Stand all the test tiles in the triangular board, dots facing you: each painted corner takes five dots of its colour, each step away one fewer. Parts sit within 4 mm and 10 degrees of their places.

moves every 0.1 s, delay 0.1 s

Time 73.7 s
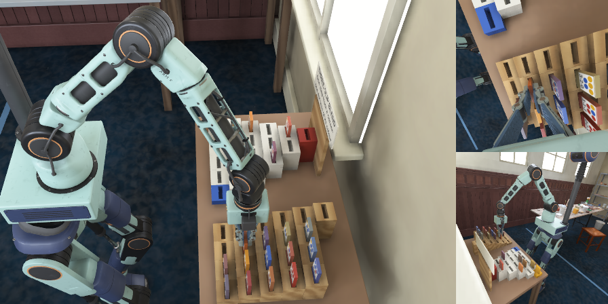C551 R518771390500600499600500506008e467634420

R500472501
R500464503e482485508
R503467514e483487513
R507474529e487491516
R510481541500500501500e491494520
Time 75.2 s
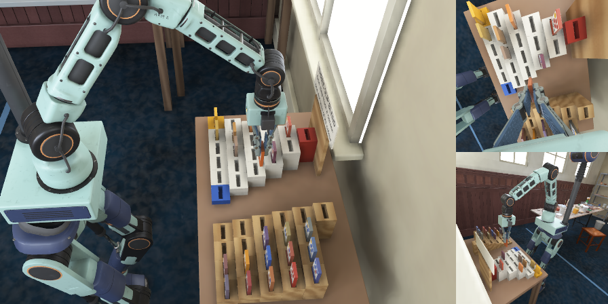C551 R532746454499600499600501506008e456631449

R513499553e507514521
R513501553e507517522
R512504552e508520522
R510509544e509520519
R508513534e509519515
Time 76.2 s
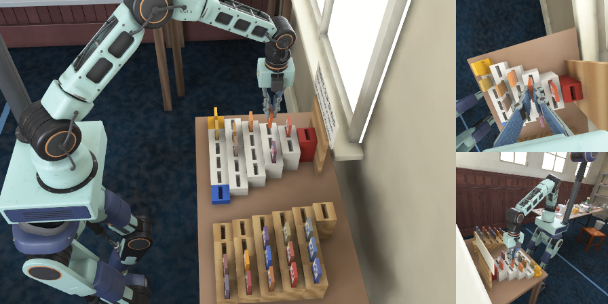C551 R539754488500600500600500506008e463646464

hold
hold
R500507500500500499500
R500514500499500498500
R499518501
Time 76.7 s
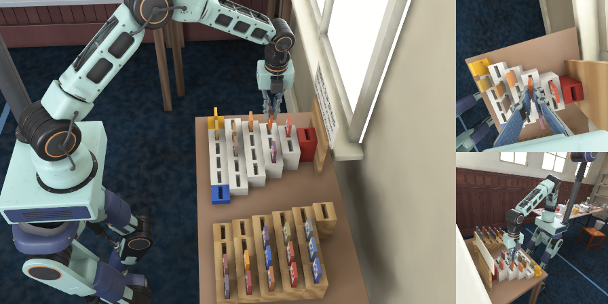C551 R539757487501600499600499506008e463647465

R500516501
R500514500
R500511499
R500506499
R500502500
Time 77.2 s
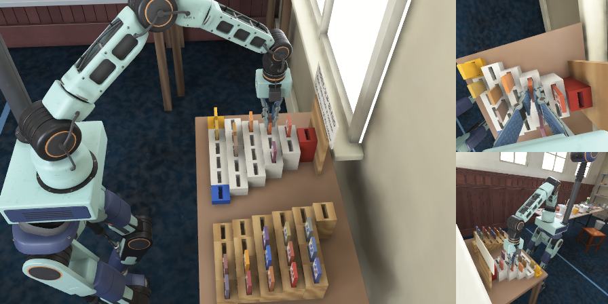C551 R539763487502600499600498506008e465649466

hold
hold
R500500500
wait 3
R500500500500500500518
hold
hold
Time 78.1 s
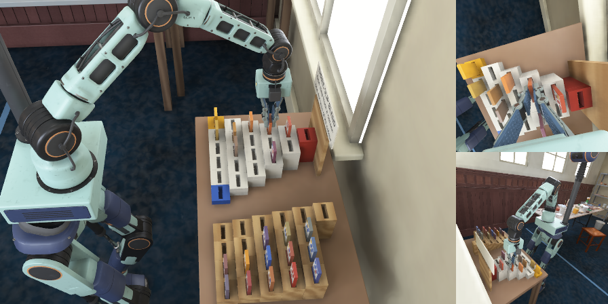C551 R539763487502600499600499506022e465649466

hold
hold
hold
R500498500
R500493500
R500485499
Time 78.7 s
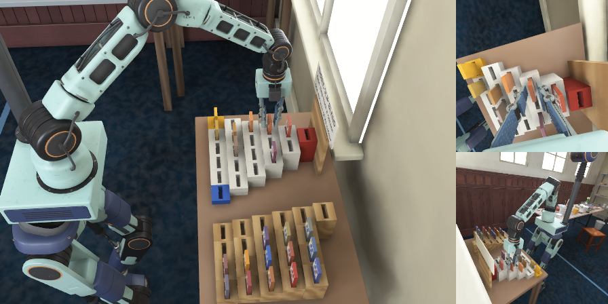C551 R539762487501600499600499506026e464649465

R500475498
R499472491
R498477476
R496486461
R496491452
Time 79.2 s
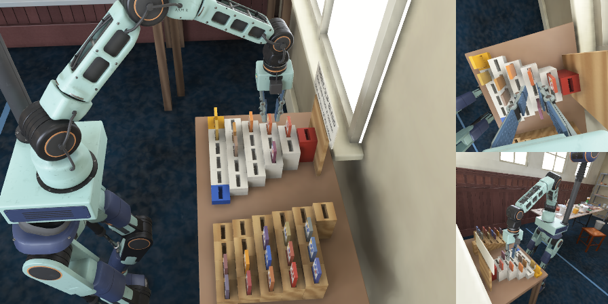C551 R538750475502600499600498506026e461640459

R495493449e496484478
R495495447500500501500e497486479
R495497448e498489479
R495498448e499491478
R495498448e499492479
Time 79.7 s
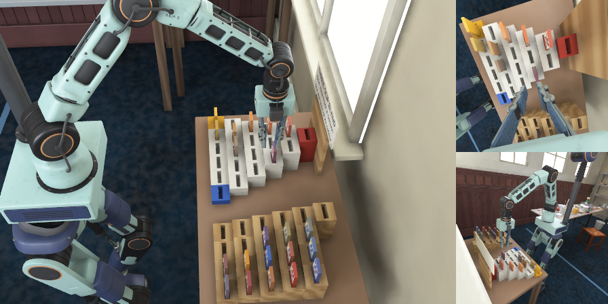C551 R536748449501600500600499506026e459633446

R495499447e500493479
R495500447e501495478
R495500449e502496479
R495500448e503498479
R495501447500500501500e505499479
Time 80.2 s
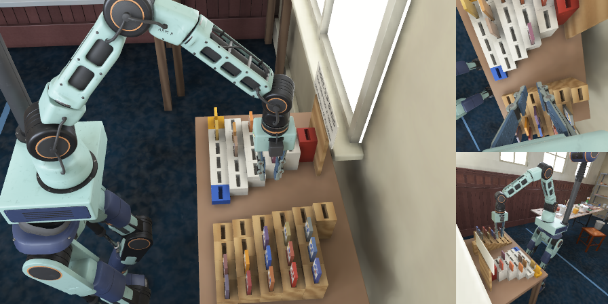C551 R533747417501600500600499506026e460630434

R495504447e506502478
R496506448500500500500e507503478
R496509453e508505480
R496513462e509507484
R497517474
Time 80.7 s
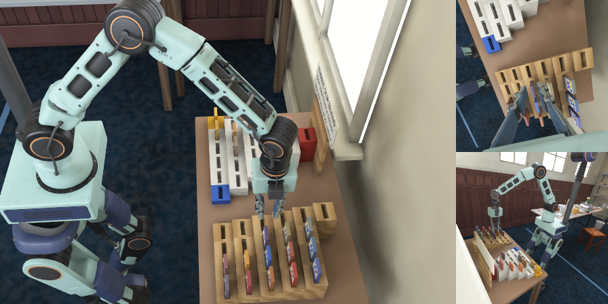C551 R531753392500600501600500506026e464632423

R499515488
R500512497
R500507501
R500503501
hold
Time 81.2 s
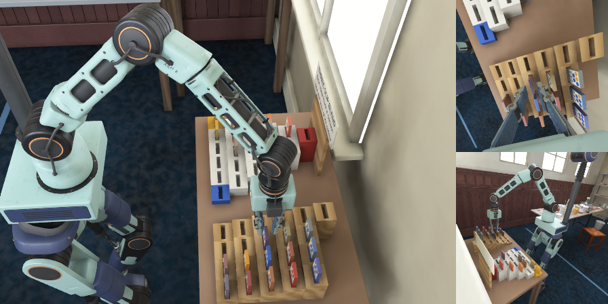C551 R531757391500600500600500506026e467634421

hold
R500507500
R500514500
R500520500
R500521500499500500500
R500516500
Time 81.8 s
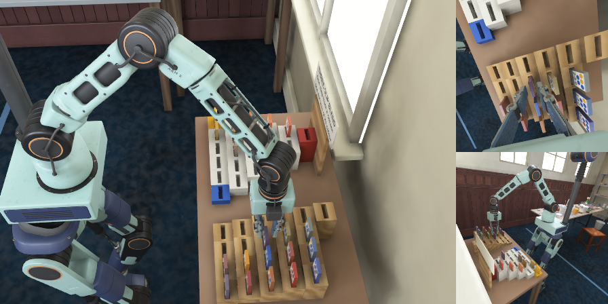C551 R531764391500600500600500506026e470638421

R500509501
hold
hold
R500500500500500500474
hold
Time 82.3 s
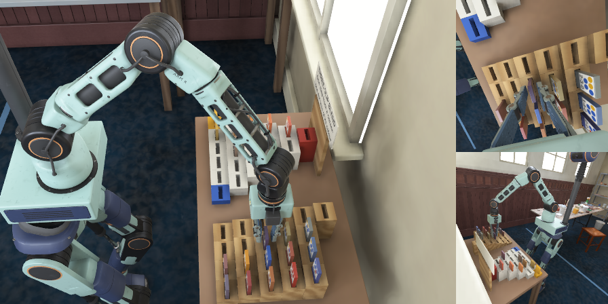C551 R531767391500600499600500506025e471639421

hold
hold
hold
hold
R500499500
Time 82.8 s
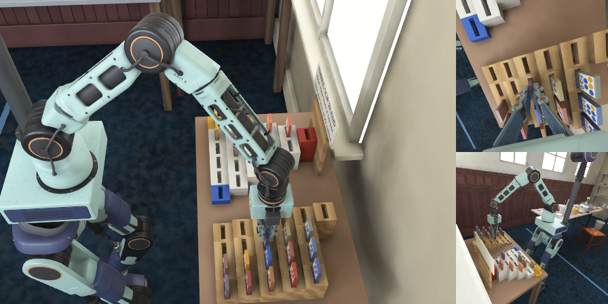C551 R531767391500600499600500506008e471639421

R500493500
R500485500
R500473500
R500464502
R499466513
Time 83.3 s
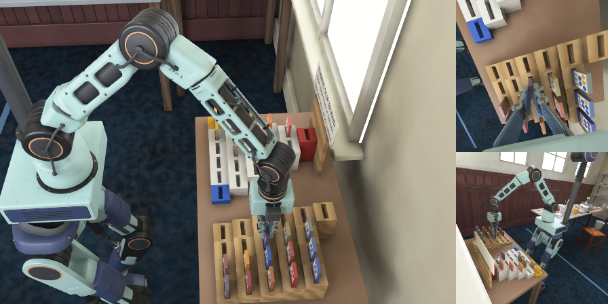C551 R531758391500600499600500506008e466634421

R499475527e486488516
R498484541e488491522
R498490550e488492523
R497495553e490494522
R498498554501500500500e492497521
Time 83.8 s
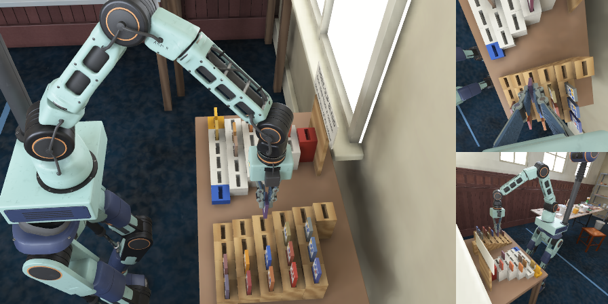C551 R530748411500600499600500506008e459628432

R498500554e493499520
R497501553e494501520
R498503553e496502520
R498507551e499505520
R498513542e503507518
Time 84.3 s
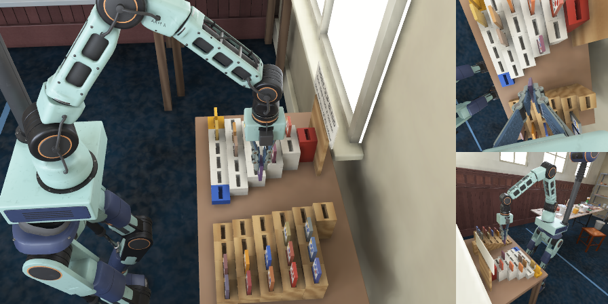C551 R528748440500600499600500506008e455629444

R499518532501500500500e506509514
R500518518e507509508
R500515506e506507504
R500508500
R500503499
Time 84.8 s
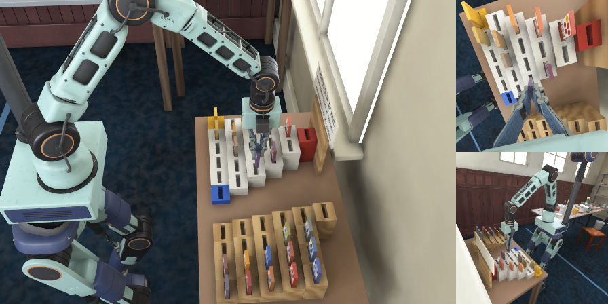C551 R528757452500600500600500506008e458633448

hold
hold
hold
R499507500
R499514501500500499500
